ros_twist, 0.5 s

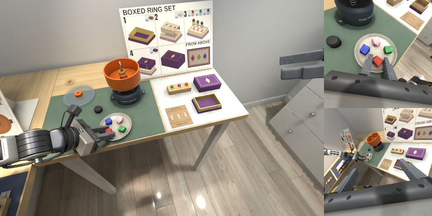R 388 -266 292, 38 80 -46, 80 -54 -28, 110. L 378 194 20, 55 -50 -67, -68 -74 0, 27. Base. Camera 116 1 484, 62 1 -78, 1 -100 0

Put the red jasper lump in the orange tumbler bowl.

right_twist: {linear: {x: 0.000, y: 0.000, z: 0.000}, angular: {x: 0.00, y: 0.00, z: 0.00}}
right_gripper: {position: 0.110}
left_twist: {linear: {x: 0.006, y: -0.001, z: 0.077}, angular: {x: 0.08, y: 0.08, z: 0.02}}
left_gripper: {position: 0.000}
cmd_vel: {linear: {x: 0.000, y: 0.000}, angular: {z: 0.000}}
